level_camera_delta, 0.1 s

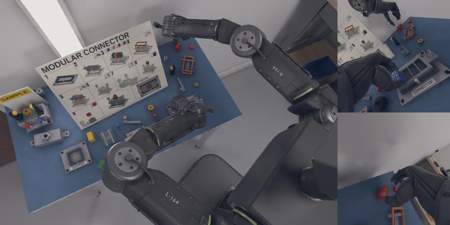R 81 795 659, 0 100 0, 59 1 81, 41, tips 13 12 104, 20 66 105, 5 66 105, -8 34 56, -18 33 51. L 82 801 323, 0 100 3, 43 2 -90, 28, tips 12 -19 104, 21 -59 105, 5 -59 105, -8 -34 49, -17 -34 45. Base. Camera 1711, 4 94 35, 100 -4 0

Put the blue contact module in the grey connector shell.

R500500500t500500500i500500500m500500500r500501500l500500500 L499512500500500500485t504462482i497521493m500519492r500500499l500500499 B500500500
